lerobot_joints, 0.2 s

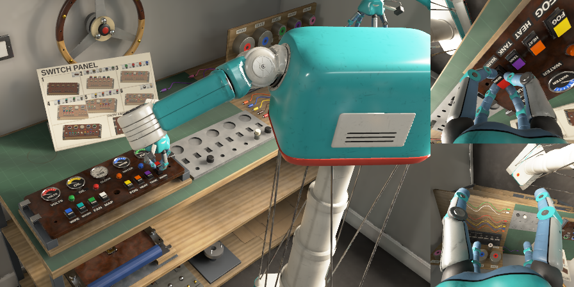R joints 79 47 -46 111 99 -112 -8, 387 -160 474, 0 0 -100, 0 100 0, 126, tips 0 -73 123, 72 0 123, 0 72 123, -72 0 123. L joints -36 66 0 113 58 -66 -44, 172 532 102, 1 0 -100, -57 82 -1, 13, tips 0 13 123, 20 0 122, 0 -14 122, -17 0 123. Torso joints 680. Base. Camera -996 509 1111, 78 -11 -62, -9 -99 6
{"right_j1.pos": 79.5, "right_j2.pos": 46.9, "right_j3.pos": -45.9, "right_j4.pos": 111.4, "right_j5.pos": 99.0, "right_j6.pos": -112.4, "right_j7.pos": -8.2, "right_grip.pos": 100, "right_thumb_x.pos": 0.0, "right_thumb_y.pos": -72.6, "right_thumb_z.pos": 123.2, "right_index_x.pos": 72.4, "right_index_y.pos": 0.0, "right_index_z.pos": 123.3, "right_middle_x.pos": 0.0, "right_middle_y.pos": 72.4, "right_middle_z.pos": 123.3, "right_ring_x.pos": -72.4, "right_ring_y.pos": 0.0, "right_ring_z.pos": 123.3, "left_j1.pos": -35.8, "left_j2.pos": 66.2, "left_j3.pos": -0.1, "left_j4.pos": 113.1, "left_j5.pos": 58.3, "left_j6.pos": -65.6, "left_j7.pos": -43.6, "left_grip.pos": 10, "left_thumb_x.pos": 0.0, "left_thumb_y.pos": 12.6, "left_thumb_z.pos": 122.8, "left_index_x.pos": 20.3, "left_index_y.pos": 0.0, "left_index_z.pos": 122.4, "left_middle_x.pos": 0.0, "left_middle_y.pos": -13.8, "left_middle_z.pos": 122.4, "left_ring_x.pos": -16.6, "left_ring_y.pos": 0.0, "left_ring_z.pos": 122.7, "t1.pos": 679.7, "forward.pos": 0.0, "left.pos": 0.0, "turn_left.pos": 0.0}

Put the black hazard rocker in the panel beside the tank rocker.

{"right_j1.pos": 79.5, "right_j2.pos": 46.9, "right_j3.pos": -45.9, "right_j4.pos": 111.3, "right_j5.pos": 99.0, "right_j6.pos": -112.4, "right_j7.pos": -8.3, "right_grip.pos": 100, "right_thumb_x.pos": 0.0, "right_thumb_y.pos": -72.5, "right_thumb_z.pos": 123.2, "right_index_x.pos": 72.3, "right_index_y.pos": 0.0, "right_index_z.pos": 123.3, "right_middle_x.pos": 0.0, "right_middle_y.pos": 72.3, "right_middle_z.pos": 123.3, "right_ring_x.pos": -72.3, "right_ring_y.pos": 0.0, "right_ring_z.pos": 123.3, "left_j1.pos": -35.2, "left_j2.pos": 65.5, "left_j3.pos": -1.2, "left_j4.pos": 112.2, "left_j5.pos": 57.5, "left_j6.pos": -65.1, "left_j7.pos": -43.9, "left_grip.pos": 0, "left_thumb_x.pos": 0.0, "left_thumb_y.pos": 2.7, "left_thumb_z.pos": 117.7, "left_index_x.pos": 6.4, "left_index_y.pos": 0.0, "left_index_z.pos": 116.3, "left_middle_x.pos": 0.0, "left_middle_y.pos": -1.1, "left_middle_z.pos": 115.6, "left_ring_x.pos": -2.7, "left_ring_y.pos": 0.0, "left_ring_z.pos": 116.4, "t1.pos": 679.7, "forward.pos": 0.0, "left.pos": 0.0, "turn_left.pos": 0.0}
